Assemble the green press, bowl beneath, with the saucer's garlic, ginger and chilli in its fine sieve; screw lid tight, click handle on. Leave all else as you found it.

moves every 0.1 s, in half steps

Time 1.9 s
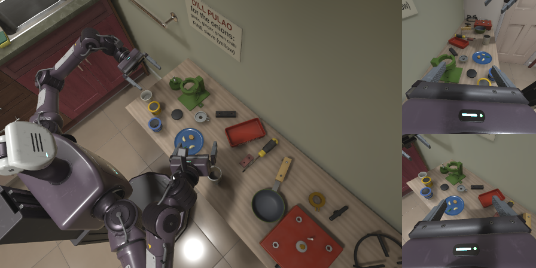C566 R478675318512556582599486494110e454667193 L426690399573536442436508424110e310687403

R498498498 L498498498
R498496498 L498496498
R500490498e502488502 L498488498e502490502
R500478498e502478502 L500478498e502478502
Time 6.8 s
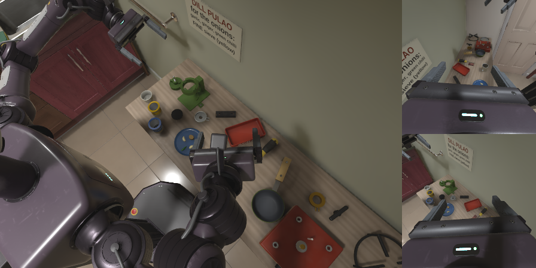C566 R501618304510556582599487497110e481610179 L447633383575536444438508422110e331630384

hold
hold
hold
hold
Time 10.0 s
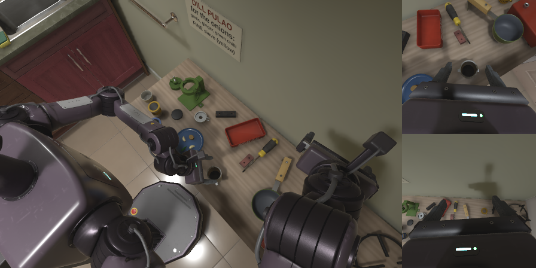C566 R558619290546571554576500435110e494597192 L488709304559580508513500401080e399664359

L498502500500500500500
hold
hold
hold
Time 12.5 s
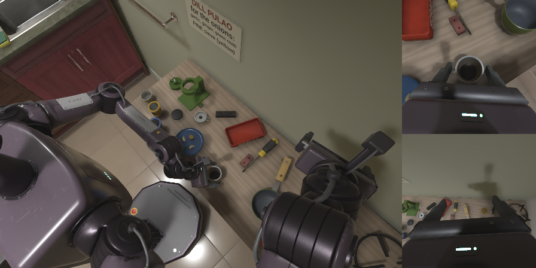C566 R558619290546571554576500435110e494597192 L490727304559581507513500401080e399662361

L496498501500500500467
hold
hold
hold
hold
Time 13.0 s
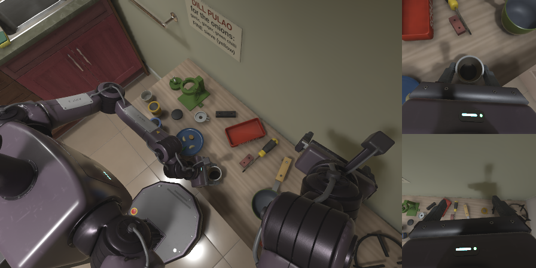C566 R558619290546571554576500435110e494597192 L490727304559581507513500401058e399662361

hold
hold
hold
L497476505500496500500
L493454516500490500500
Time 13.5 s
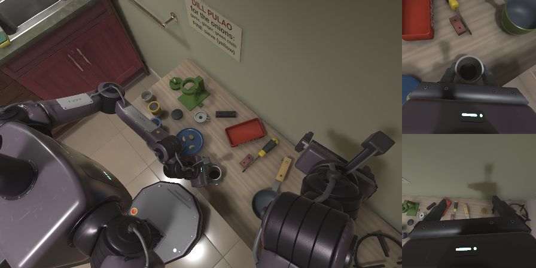C566 R558619290546571554576500435110e494597192 L490726304559581508514500401057e399663361

L482450546500486500500
L471456576502484500500
L467460594500482500500
L465464596500482500500e451502530
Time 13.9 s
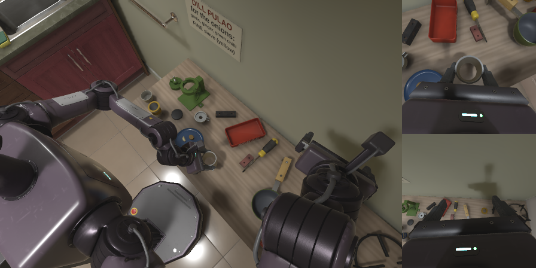C566 R558619290546571554576500435110e494597192 L485716319557581515526500403057e391663366

L465464596500482500500e451500530
L465464596502482500500
L467464594502484500500
L467464594500484500500
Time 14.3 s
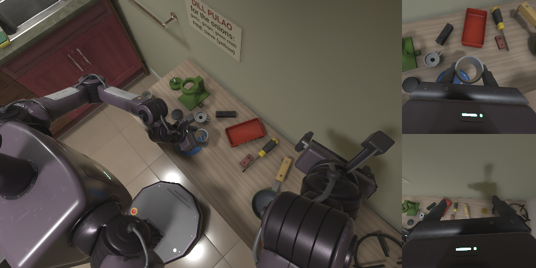C566 R558619290546571554576500435110e494597192 L478708340555580522538500407057e380662373

L465464596500482500500
L465466596500482500500
L465466596500482500500
L467464594500482500500
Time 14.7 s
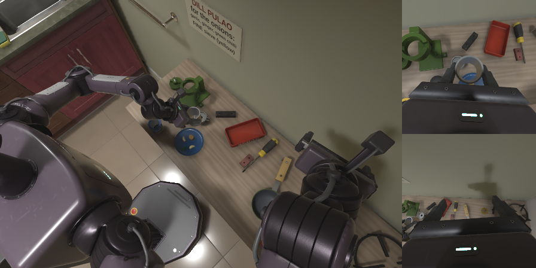C566 R558619290546571554576500435110e494597192 L471701362551581529550500413057e370657378

L467466587500484500500e468458526
L470470577502486500500e471446530
L478476557502490500500e478450524
L484486535500494500500e488470512
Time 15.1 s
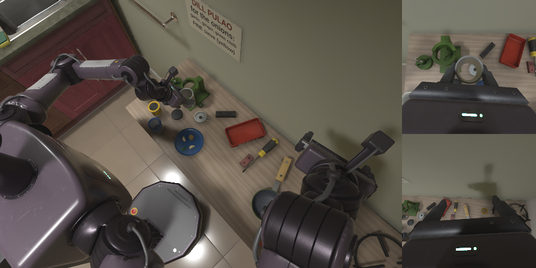C566 R558619290546571554576500435110e494597192 L465695379548580535559500419057e363647384

L491492518500496500500
hold
hold
hold
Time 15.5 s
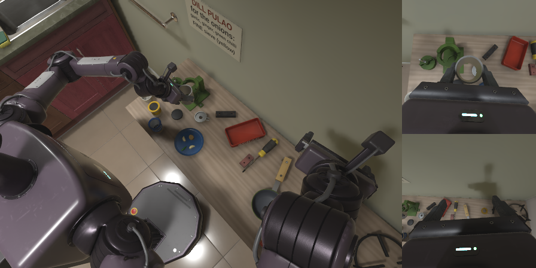C566 R558619290546571554576500435110e494597192 L464694381547581536560500420057e363646385

hold
L495500519
L496500543
L499500569
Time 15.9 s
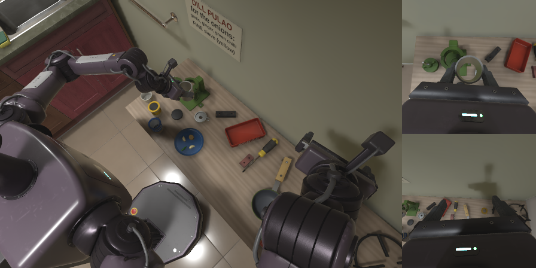C566 R558619290546571554576500435110e494597192 L465694388547581535560500420057e361646385

L498502586
L498510578
L497518560
L498520531
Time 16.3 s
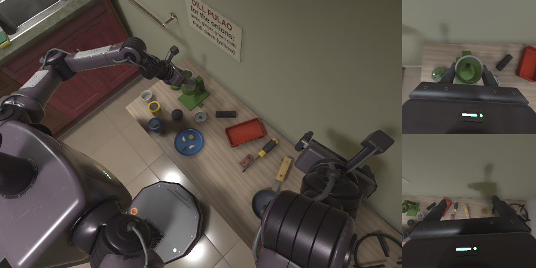C566 R558619290546571554576500435110e494597192 L465698403547581535560500420057e356645385

L498520509
L496520499
L496520499
L496520499
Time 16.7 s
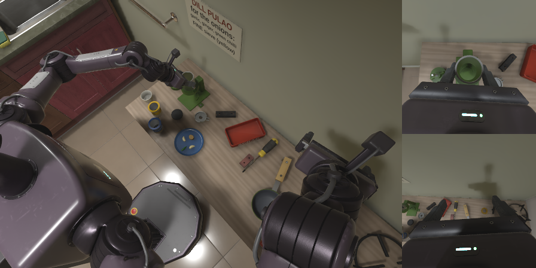C566 R558619290546571554576500435110e494597192 L465702404547581535560500420057e356646385

L496524499
L496524501
L498520498
L498510498
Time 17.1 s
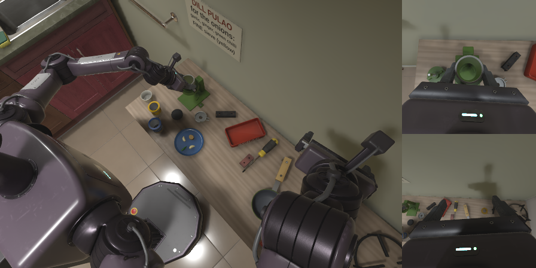C566 R558619290546571554576500435110e494597192 L465707404547581536560500420057e355648384

hold
L496500499500502500500
hold
hold
L498500500500500500519
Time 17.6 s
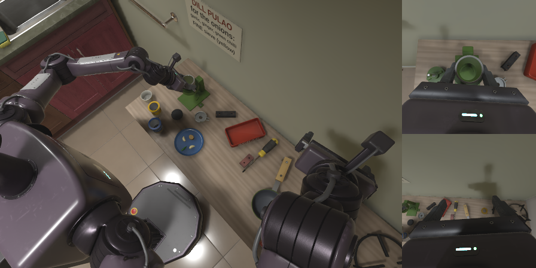C566 R558619290546571554576500435110e494597192 L465707404548580535559500420057e355648384

hold
hold
hold
hold
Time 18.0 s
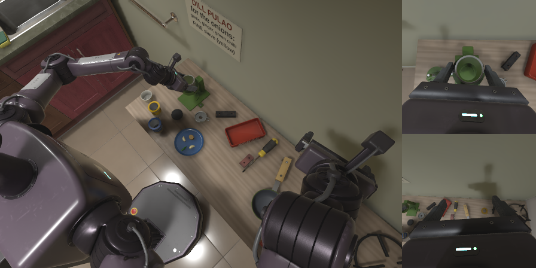C566 R558619290546571554576500435110e494597192 L465708404548581535559500420076e355648384

hold
L494494499
L487480496500498500500
L476470490
L447484477500498500500
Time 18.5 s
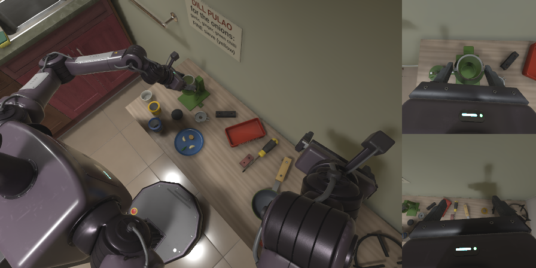C566 R558619290546571554576500435110e494597192 L462704403547581535560500420076e353647384

L416508465498496502500
L403518461498496502500
L401520461498496500500
L403522461498496500500
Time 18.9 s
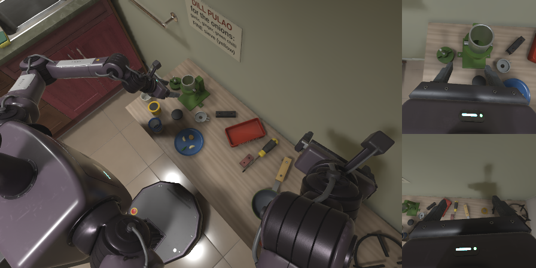C566 R557619290546571554576500435110e494597192 L443707395546581536563500422076e335645382

L407522460498496502500
L412522463
L423522468500498502500
L449524479
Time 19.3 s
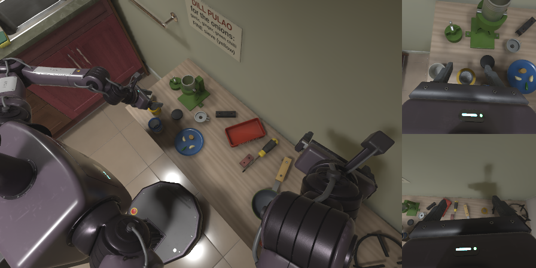C566 R558619290546571554576500435110e494597192 L424712387544582537564500423076e318639376

L476526490
L491516498
hold
hold
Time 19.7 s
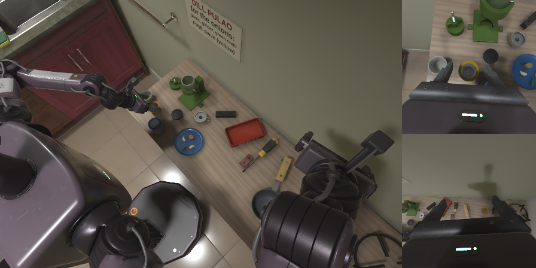C566 R558619290546571554576500435110e494597192 L421716386543582537564500424076e316639374

hold
L496514499
L498528498
L498530498
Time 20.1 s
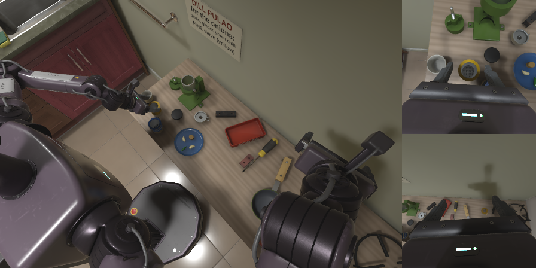C566 R557619290546571554576500435110e494597192 L421719386543582537564500424076e316640374

L498524498
L498512498
L498502498
hold
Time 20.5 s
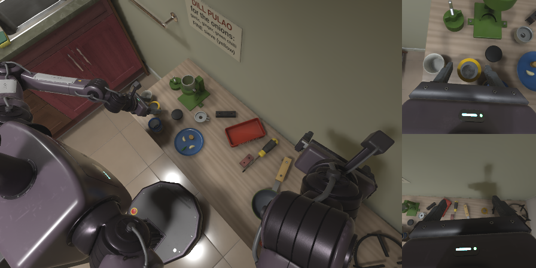C566 R558619290546571554576500435110e494597192 L421722385543582537564500424076e316641374

L498500498498498500471
hold
hold
L498498498
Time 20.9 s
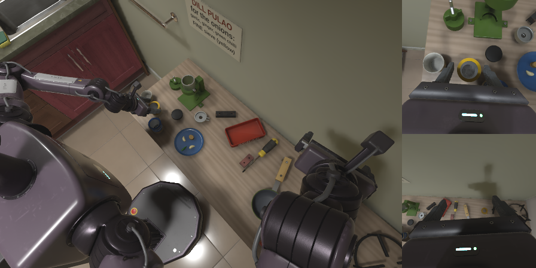C566 R558619290546571554576500435110e494597192 L421722385543583537565500424063e317641374

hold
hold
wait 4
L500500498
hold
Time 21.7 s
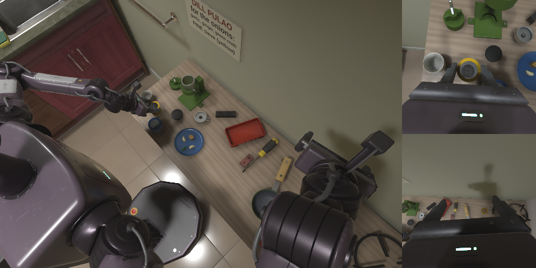C566 R558619290546571554576500435110e494597192 L421722385543583537565500424056e317641374

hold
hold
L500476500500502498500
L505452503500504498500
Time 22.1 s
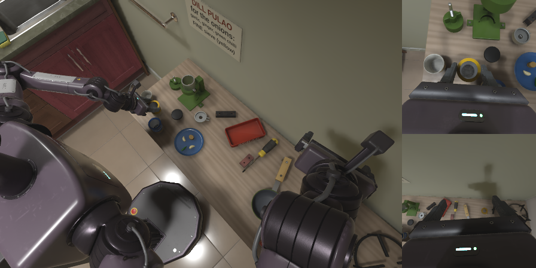C566 R558619290546571554576500435110e494597192 L421719385544582536564499423056e316641374

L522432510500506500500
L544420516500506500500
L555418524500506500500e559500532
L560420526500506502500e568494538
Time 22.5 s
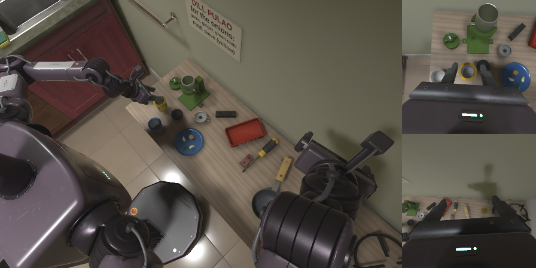C566 R558619290546571554576500435110e494597192 L432702390546582534560499420047e323639378

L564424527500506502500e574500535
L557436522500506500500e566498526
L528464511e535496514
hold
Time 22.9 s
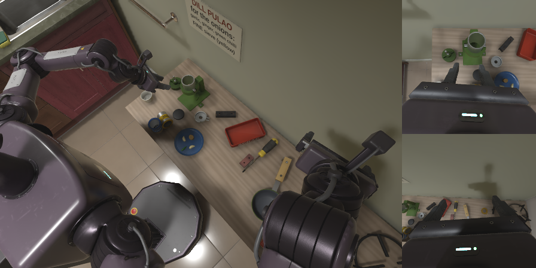C566 R558619290546571554576500435110e494597192 L441691393546583532558499418047e336638384

hold
R477512508500494500468 L487516494493504497460
R459532520500488500500 L478536490486510492460
R441548531502482498500 L467554486480514490460
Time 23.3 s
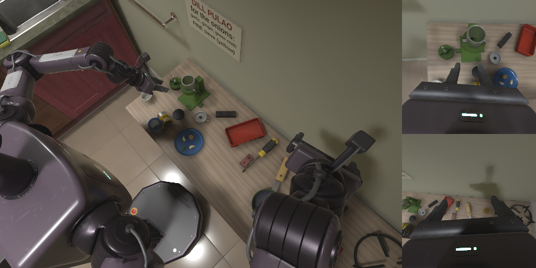C566 R552624293543571557580500440097e495600191 L438697392550583524554492416034e330639382

R424558541502476498500 L458568481473518489460
R418564542502474500500 L454574480468520492500
R418566542502476500500 L454574480469520496500
R420566541502474500500 L458574479472518501500
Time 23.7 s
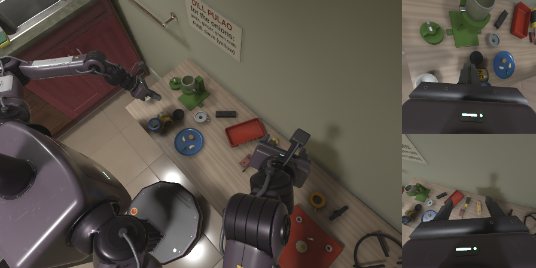C566 R535638303532569565590500456078e492604188 L429713388555583497541470414003e319638376

R420568541502474500500 L459572479472516503500
R420566541502474500500 L472564481480512504500
R420566541502474500500 L483558485489508504500
R420566539502474500500 L495552487494504503500
